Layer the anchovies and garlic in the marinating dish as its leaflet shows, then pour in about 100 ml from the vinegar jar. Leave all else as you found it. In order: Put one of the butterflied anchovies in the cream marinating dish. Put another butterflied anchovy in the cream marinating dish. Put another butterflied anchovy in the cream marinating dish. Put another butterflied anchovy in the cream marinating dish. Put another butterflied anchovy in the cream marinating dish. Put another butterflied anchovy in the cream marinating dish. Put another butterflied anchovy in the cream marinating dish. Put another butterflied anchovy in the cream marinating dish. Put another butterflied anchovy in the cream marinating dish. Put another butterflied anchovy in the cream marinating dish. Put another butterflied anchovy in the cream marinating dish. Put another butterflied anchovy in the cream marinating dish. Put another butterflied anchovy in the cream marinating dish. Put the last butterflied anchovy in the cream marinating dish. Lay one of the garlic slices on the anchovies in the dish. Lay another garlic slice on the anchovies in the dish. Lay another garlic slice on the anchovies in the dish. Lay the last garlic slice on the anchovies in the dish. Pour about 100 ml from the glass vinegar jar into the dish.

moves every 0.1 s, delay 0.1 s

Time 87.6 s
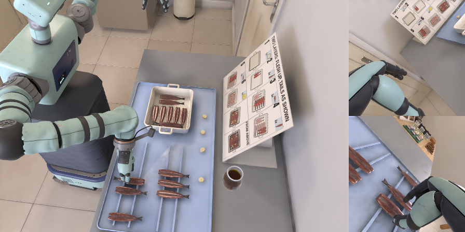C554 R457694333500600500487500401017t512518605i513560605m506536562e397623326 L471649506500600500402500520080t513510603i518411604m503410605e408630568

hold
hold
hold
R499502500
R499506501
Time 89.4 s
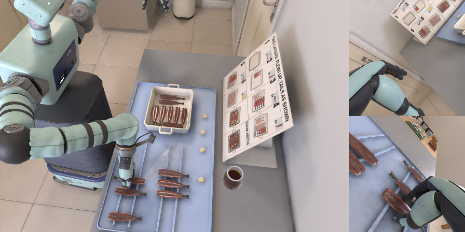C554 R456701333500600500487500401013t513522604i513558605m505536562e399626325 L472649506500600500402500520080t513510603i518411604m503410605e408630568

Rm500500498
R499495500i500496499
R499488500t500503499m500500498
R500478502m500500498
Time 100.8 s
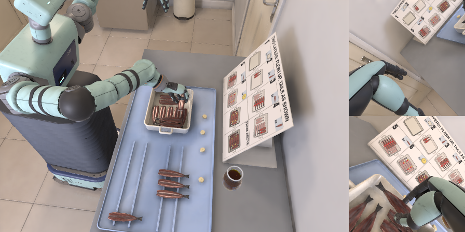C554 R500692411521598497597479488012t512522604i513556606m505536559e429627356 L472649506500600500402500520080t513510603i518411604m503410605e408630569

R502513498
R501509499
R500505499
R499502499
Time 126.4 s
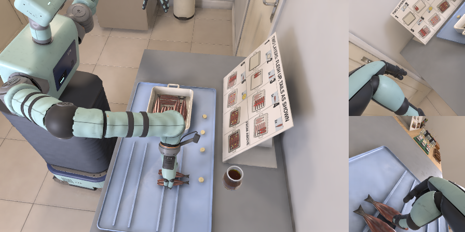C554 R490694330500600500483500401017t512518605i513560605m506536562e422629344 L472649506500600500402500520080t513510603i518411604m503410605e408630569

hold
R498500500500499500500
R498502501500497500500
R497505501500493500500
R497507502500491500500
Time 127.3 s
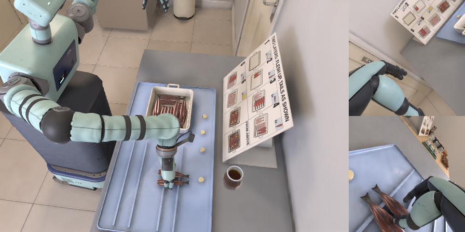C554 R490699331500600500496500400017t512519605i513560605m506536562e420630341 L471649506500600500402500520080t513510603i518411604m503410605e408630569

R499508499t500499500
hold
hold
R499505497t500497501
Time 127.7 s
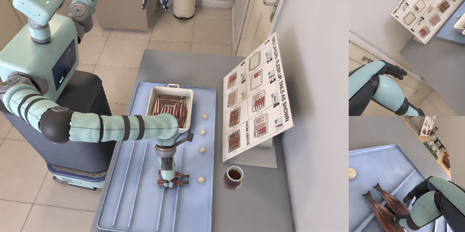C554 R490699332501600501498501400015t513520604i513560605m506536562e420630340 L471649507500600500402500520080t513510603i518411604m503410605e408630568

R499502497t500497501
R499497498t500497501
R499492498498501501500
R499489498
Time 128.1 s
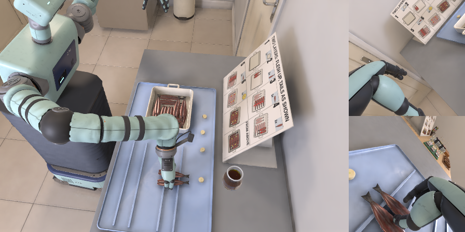C554 R490699331500600501497501400017t512518604i513560605m506536562e420630340 L472650506500600500402500520080t513510603i518411604m503410605e408630568

R498490500499500500500t500501500
R498494500
hold
hold
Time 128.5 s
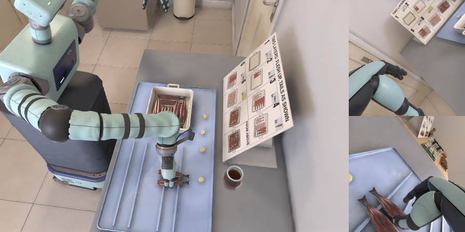C554 R490696331499600499497499400018t513518605i513560605m506536562e420628341 L471649506500600500402500520080t513510603i518411604m503410605e408630569

hold
R499499497
R500500494
R501502490
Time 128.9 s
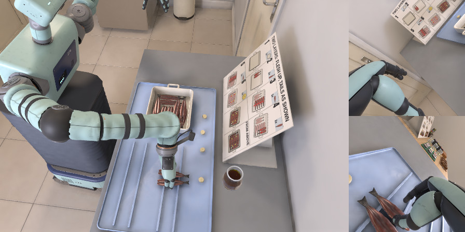C554 R490696330499600499497499400018t513518605i513560605m506536562e420628341 L472649506500600500402500520080t513510603i518411604m503410605e408630569

R501505488501500499500
R500506492
R499505497
R499503499
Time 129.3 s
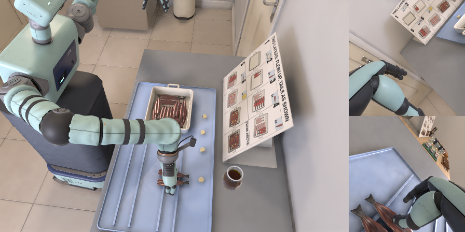C554 R491699326500600500497500400018t513518605i513560605m506536562e420631340 L472649506500600500402500520080t513510603i518411604m503410605e408630569

hold
hold
hold
hold
R498500497
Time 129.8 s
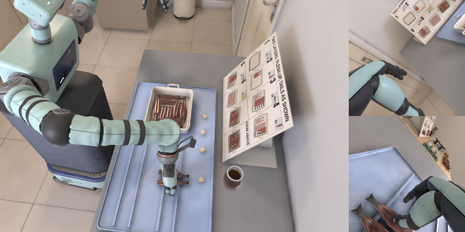C554 R491699326500600500497500400017t512518605i513560605m506536562e420631340 L471649506500600500402500520080t513510603i518411604m503410605e408630568

R498500495
R498500493
R498500494
R498500496t501502499
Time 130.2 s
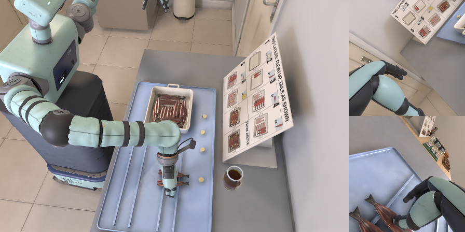C554 R491699324500600500497500400018t512517605i513560605m506536562e420631339 L472649506500600500402500520080t513510603i518411604m503410605e408630568

hold
R498500499
hold
hold
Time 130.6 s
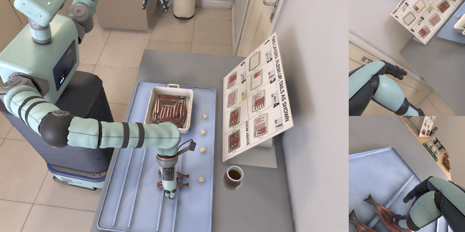C554 R491699324500600500497500400017t513519604i513560605m506536562e420631339 L472649506500600500402500520080t513510603i518411604m503410605e408630568

hold
Rt499501501
hold
R499497500t499500501
R499495500
R498491502
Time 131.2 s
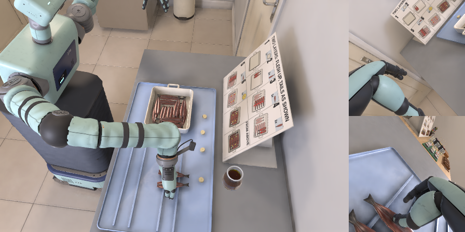C554 R491699324500600500497500400016t513519605i513560605m506536562e419631339 L472649506500600500402500520080t513510603i518411604m503410605e408630568

R498488505t500499500
R497489510
R497492513
R497495510
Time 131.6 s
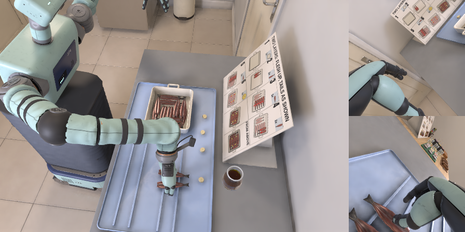C554 R490695327500600500497500400017t513518605i513560605m506536562e419628340 L471649506500600500402500520080t513510603i518411604m503410605e408630569

R498497506
hold
R499498501
hold
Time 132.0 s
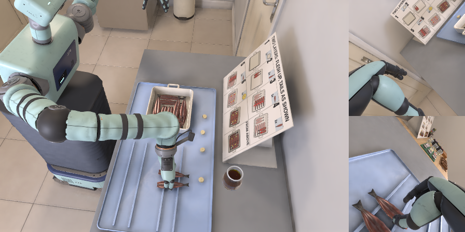C554 R490694329500600500497500400017t513518605i513560605m506536562e419627340 L472649506500600500402500520080t513510603i518411604m503410605e408630569

hold
R498502500
R498506500
R499510500500499500500
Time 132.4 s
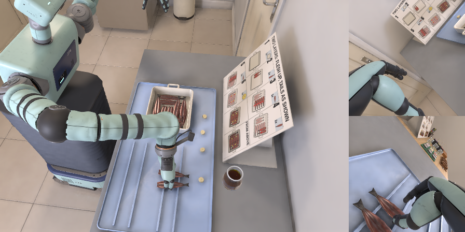C554 R490695329500600500497500400017t513518605i513560605m506536562e419628340 L472649506500600500402500520080t513510603i518411604m503410605e408630569

R499514500
R498512500
R498507500
R499503499
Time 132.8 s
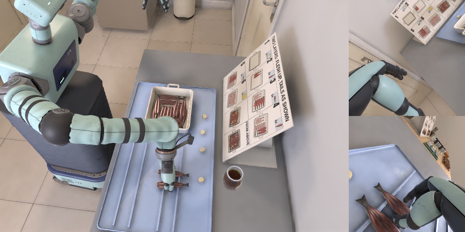C554 R490700329500600500498500400017t513518605i513560605m506536562e420630340 L472649506500600500402500520080t513510603i518411604m503410605e408630569

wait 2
Rt500504499i500498500
Rt500505499i500496500
Rt500504500i500496500
Rt500503500i500498500
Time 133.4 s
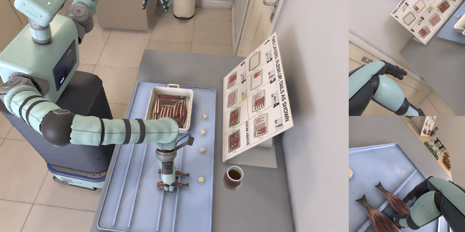C554 R490701329500600500498500400013t513522604i513558605m506536562e420631340 L472649506500600500402500520080t513510603i518411604m503410605e408630569

R498498500m500501498
R498492500t500504499i500497499m500500498
R499484501500499500500m500500498
R498472504500498500500m500500498
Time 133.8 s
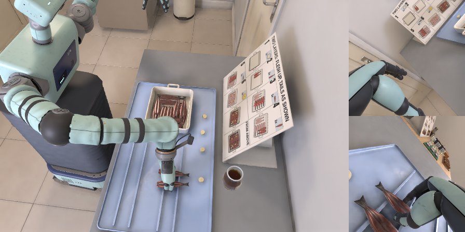C554 R490698329500600500499500400011t513523604i512557605m506536560e419629340 L472649506500600500402500520080t513510603i518411604m503410605e408630569

R498464510500495500500
R497472526501486500500i501497500
R496486541502477501500e493491498
R496494549503473501500
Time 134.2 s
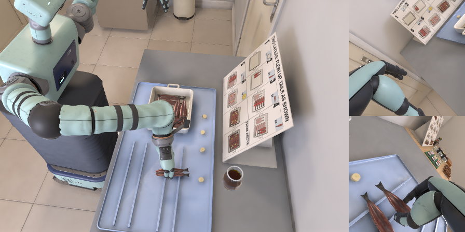C554 R489687338500600501514501401011t513523604i513557605m506537558e416623340 L471649506500600500402500520080t513510603i518411604m503410605e408630569

R497498551503472501500
R497499551503472501500
R496499552503472502500
R495499552503472502500
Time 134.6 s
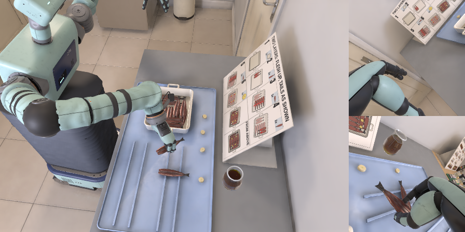C554 R487687360497600503553504416011t513523604i513557605m506537558e414620340 L472649506500600500402500520080t513510603i518411604m503410605e408630569

R496499552503472502500
R496500552503472503500
R496500552502471503500
R496500552502471502500
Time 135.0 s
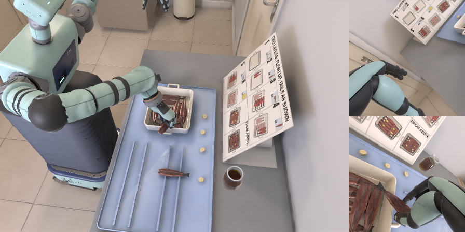C554 R485687386491600503586509451011t513523604i513557605m506537558e418620345 L472649506500600500402500520080t513510603i518411604m503410605e408630568

R496500551503473502500
R497501548502476502500
R497502542502481502500
R497503531502489501500
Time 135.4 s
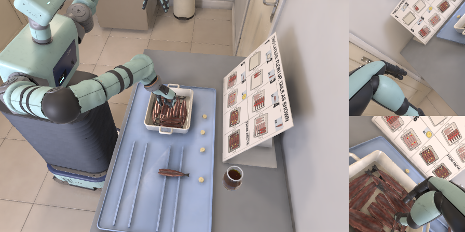C554 R484687405487599501597513481011t513523604i513557605m506537558e422621350 L472649506500600500402500520080t513510603i518411604m503410605e408630568

R498504519
R498503509501499500500
hold
hold
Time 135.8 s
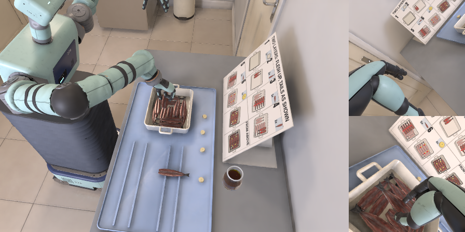C554 R484689412486599501598514488011t513523604i513557605m506537558e426622354 L472649506500600500402500520080t513510603i518411604m503410605e408630568

hold
R499500499
R498503499
R497509499
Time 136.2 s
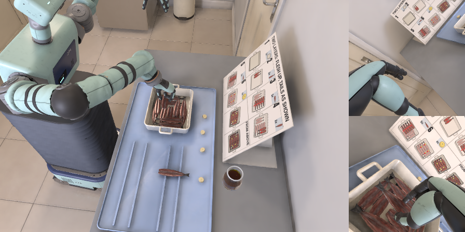C554 R484690412486599502598514488011t513523604i513557605m506537558e426622354 L472649506500600500402500520080t513510603i518411604m503410605e408630569

R497513499
R497514500
R497513499
R497509499
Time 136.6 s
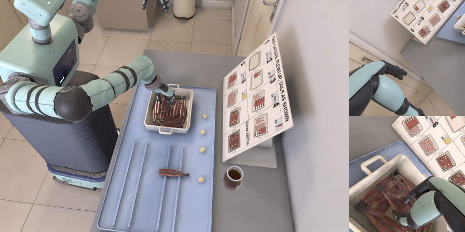C554 R483696413486599502598514488011t513523604i513557605m506537558e427625354 L472649506500600500402500520080t513510603i518411604m503410605e408630569

R497505499
R498502499
Rt501502500
hold
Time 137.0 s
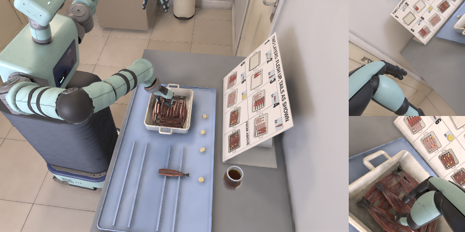C554 R482698412486599502598514488011t513523604i513557605m506537558e428626354 L472649506500600500402500520080t513510603i518411604m503410605e408630569

hold
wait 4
Rt500502500i500498500
Rt499500500i500499500
Rt500499500i500501500
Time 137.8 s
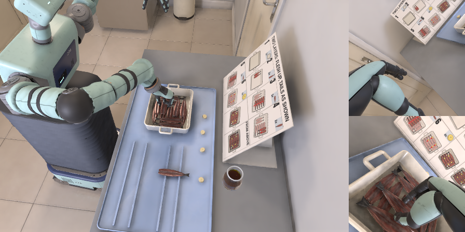C554 R482698412486599502598514488012t513523605i513557606m506537558e428626354 L472649506500600500402500520080t513510603i518411604m503410605e408630569

Rt500498500i500502500
Rt500497500i500503500
hold
Ri500501500m500500502
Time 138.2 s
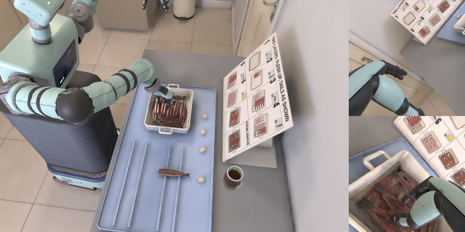C554 R482698412486599502598514488015t513521605i513559606m506537558e428626354 L472649506500600500402500520080t513510603i518411604m503410605e408630569

Rm500500503
R499494499
R500487499
R502480494500503500500m500500501
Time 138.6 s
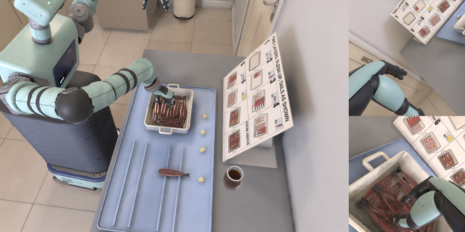C554 R483697412486599502598514488017t513519605i513560606m506536561e427626354 L472649506500600500402500520080t513510603i518411604m503410605e408630569

R503474485499509500500
R503477475499516499500
R502489465499524498500
R502498459499528497500
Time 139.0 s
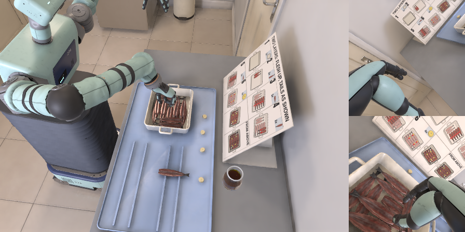C554 R484688404488599503595513470017t513519605i513560606m506536562e424621352 L472649506500600500402500520080t513510603i518411604m503410605e408630569

R502500457498529497500
R502499457498529498500
R502499457498530498500
R502500457498530498500
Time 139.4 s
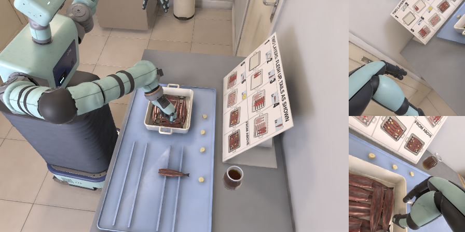C554 R486688386493600506573509432017t513519605i513560606m506536562e421620348 L472649506500600500402500520080t513510603i518411604m503410605e408630569

R502500457497530498500
R502500457497530499500
R502500457497529499500
R502500457496529499500
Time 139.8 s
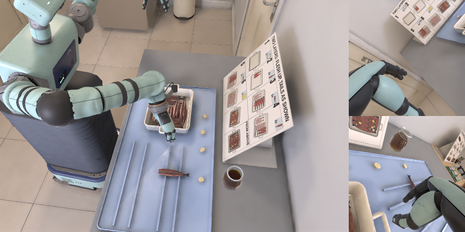C554 R488689367498600505535505407017t513519605i513560606m506536562e420620347 L472649506500600500402500520080t513510603i518411604m503410605e408630569

R501500457496530500500
R502502457497527500500
R502506459497522499500
R501509465498515499500
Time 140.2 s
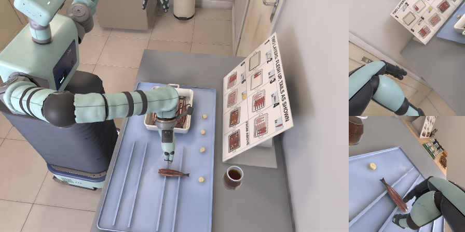C554 R490690346500600501491501400017t513519605i513560606m506536562e423624348 L472649506500600500402500520080t513510603i518411604m503410605e408630569

R501509475499507499500
R500507486499502500500
R499502495
hold
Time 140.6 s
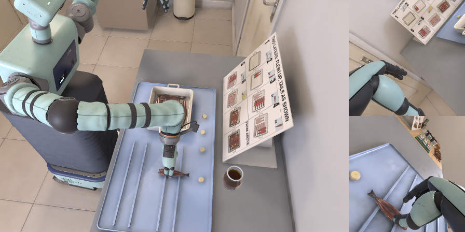C554 R490694339500600500484500401017t513519605i513560606m506536562e424627347 L472649506500600500402500520080t513510603i518411604m503410605e408630569

hold
hold
R498502500
R498506501
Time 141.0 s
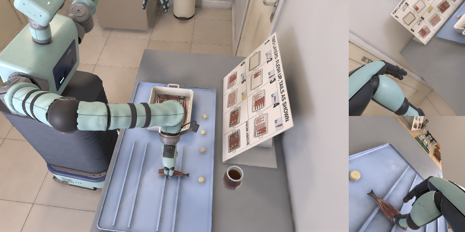C554 R490694339500600500484500401017t513519605i513560606m506536562e424627347 L472649506500600500402500520080t513510603i518411604m503410605e408630569

R499511501500499499500
R499514501
R498512501
R498508500
